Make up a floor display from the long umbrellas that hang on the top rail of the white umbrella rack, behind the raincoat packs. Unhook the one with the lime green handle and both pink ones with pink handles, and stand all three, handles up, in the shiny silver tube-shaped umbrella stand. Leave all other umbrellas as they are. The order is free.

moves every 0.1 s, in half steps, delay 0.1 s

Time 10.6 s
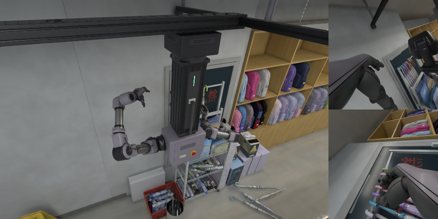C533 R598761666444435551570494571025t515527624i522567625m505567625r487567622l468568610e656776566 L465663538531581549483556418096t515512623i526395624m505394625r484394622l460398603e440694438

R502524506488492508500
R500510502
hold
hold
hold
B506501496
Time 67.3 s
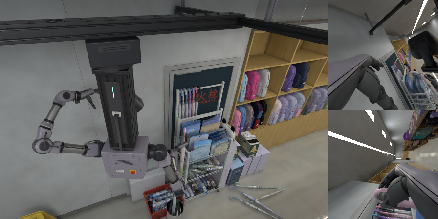C533 R546783573506433574600504495008t515535624i521558625m505557626r489552622l471553610e521819459 L385663529549581531450556433096t515512623i526395624m505394625r484394622l460398603e319694449

R499604468502502502500
R499608468
R497602472
R499598474
R499588480
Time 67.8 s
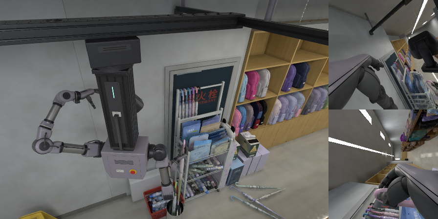C533 R546811564507432573600505495008t515535624i521558625m505557625r489552622l471553610e505822456 L385663529549581531450556433096t515512623i526395624m505394625r484394622l460398603e319694449

R501576484
R500564488
R500546492
R500534496
R500518498
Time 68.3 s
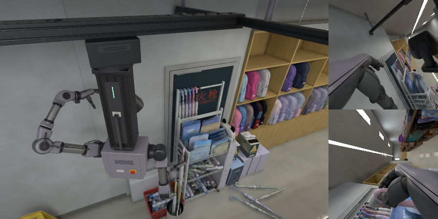C533 R545828561507432573600505495008t515535624i521558625m505557626r489552622l471553610e501824461 L385663529549581531450556433096t515512623i526395624m505394625r484394622l460398603e319694449

hold
hold
hold
hold
R500502510
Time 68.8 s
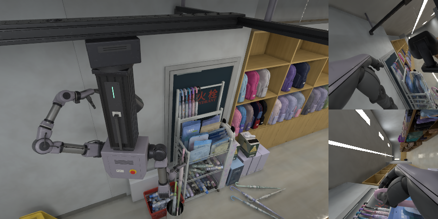C533 R545830560507432573600505494008t515535624i521558625m505557626r489552622l471553610e500824461 L385663529549581531450556433096t515512623i526395624m505394625r484394622l460398603e319694449

R497508522
R493516534500498498500
R492526538
R495538528
R497546514
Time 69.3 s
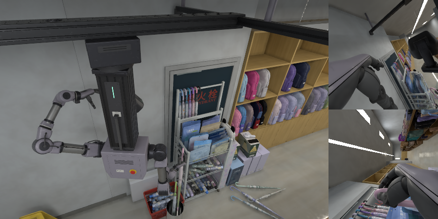C533 R544834567506432573600504495008t515535624i521558625m505557625r489552622l471553610e498826471 L385663529549581531450556433096t515512623i526395624m505394625r484394622l460398603e319694449

R500552504
R502552502
R502552496
R502552490500502500500
R503546482502502500500
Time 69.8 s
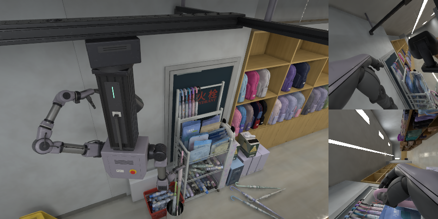C533 R544848567506432573600504495008t515535624i521558625m505557625r489552622l471553610e497827482 L385663529549581531450556433096t515512623i526395624m505394625r484394622l460398603e319694449

R503540474504500500500
R503536464504500500500
R504534462506500500500
R503526468
R503516478504500500500
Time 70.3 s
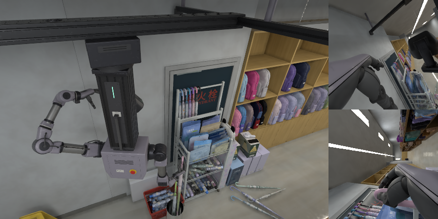C533 R545858559506429570600504495008t515535624i521558625m505557625r489552622l471553610e498827491 L385663529549581531450555433096t515512623i526395624m505394625r484394622l460398603e319694449

hold
R502500498
hold
R500500500
hold
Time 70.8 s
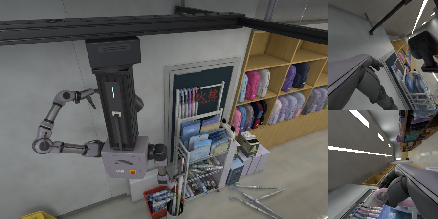C533 R545860556506428569600504495008t515535624i521558625m505557625r489552622l471553610e498827492 L385663529549581531450556433096t515512623i526395624m505394625r484394622l460398603e319694449

hold
hold
R500500502
hold
hold
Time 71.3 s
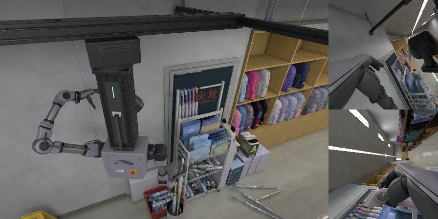C533 R545860557506428569600504495008t515535624i521558625m505557625r489552622l471553610e498826493 L385663529549581531450556433096t515512623i526395624m505394625r484394622l460398603e319694449

hold
L500502500
R500506502e500506504 L500506500
R500512502e500514502 L500512500e500512500
R500518502e500522498 L500518500e502520500
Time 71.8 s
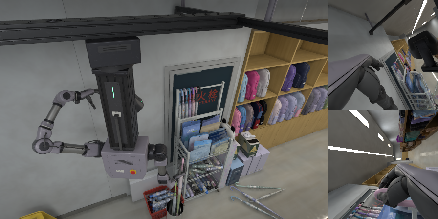C533 R545861557506428569600504495008t515535624i521558625m505557625r489552622l471553610e498828494 L385664529549581531450556433096t515512623i526395624m505394625r484394622l460398603e319696449

R502524500e500528496 L500526500e502526500
R502532500e500536496 L500534500e502534500
R502538502e500540498 L500538500e500540500
R500544502e500540510 L500544500e498544500
R500550500e501536530 L500550500e494548502
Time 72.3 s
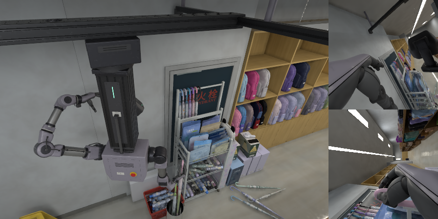C533 R545869557506428569600504495008t515535624i521558625m505557625r489552622l471553610e498836494 L385672529549581531450556433096t515512623i526395624m505394625r484394622l460398603e319705450

R500552500e501536536 L500552500e494550502
R500546502e501538522 L500546500e498546500
R500542502e500540504 L500540500e500540500
R500540502m500489494e500544496 L500540500e502540500
R502540502e500542498 L500540500e500540500
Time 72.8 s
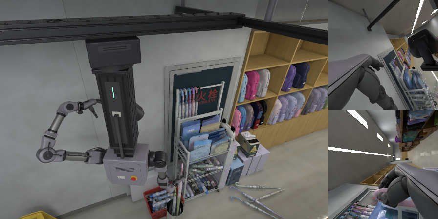C533 R545881557506428569600504495008t515535624i521558625m505557625r489552622l471553610e498846499 L385685529549581531450556433096t515512623i526395624m505394625r484394622l460398603e318717450

R502538500e500542492 L500538500e502540500
R500540500e500540502 L500540500e500542500
R500542500e500540502 L500540500e500540500
R500540502e500542496 L500540500e502540500
R502538502e500544490 L500538500e502538498
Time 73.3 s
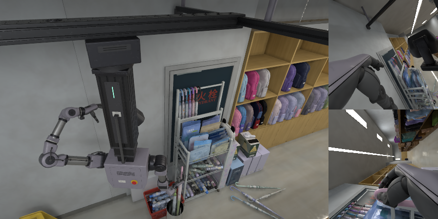C533 R545892557506428569600504495008t515534624i521558625m505557625r489552622l471553610e498857499 L385695529549581531450556433096t515512623i526395624m505394625r484394622l460398603e318727450

R500542500e500542504 L500544500e500544500
R500544502e500540508 L500544500e500544500
R500540502e500542500 L500540500e500542500
R502540500e500542498 L500540500e502540500
R502540500e500540498 L500540500e502540500
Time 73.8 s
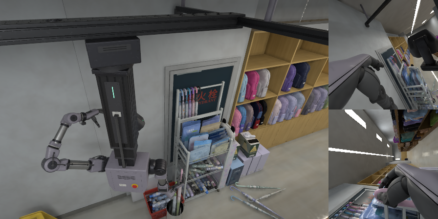C533 R545903557506428569600504495008t515534624i521558625m505557625r489552622l471553610e498868500 L385706529549581531450556433096t515512623i526395624m505394625r484394622l460398603e318738450

R500540502e500542498 L500540500e502540500
R500542502e500542498 L500540500e500542500
R500542500e500544496 L500540500e502542500
R500540502e500544494 L500540500e502540500
R500540502e500544490 L500540500e502540500
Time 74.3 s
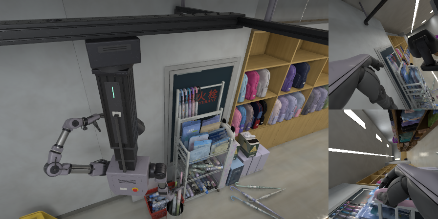C533 R545914557506428569600504495008t515534624i521558625m505557625r489552622l471553610e498879499 L385717529549581531450556433096t515512623i526395624m505394625r484394622l460398603e318749450

R500544500e500542504 L500544500e500544500
R502542500e500540506 L500542500e500542500
R502540502e500542498 L500542500e500542500
R500538502e500544490 L500540500e502540500
R500542500e500542502 L500542500e500542500
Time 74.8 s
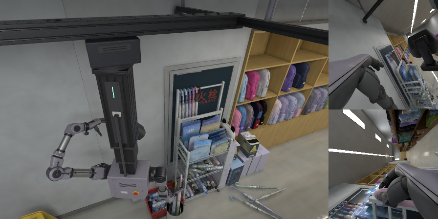C533 R545925557506428569600504495008t515534624i521558625m505557625r489552622l471553610e498890499 L385728529549581531450556433096t515512623i526395624m505394625r484394622l460398603e318760450

R500542500e500542496 L500540500e502540500
R502542502e500544498 L500542500e502542500
R500542500e500544498 L500542500e502542500
R500542502e500542498 L500542500e500542500
R500540502e500542494 L500540500e502540500
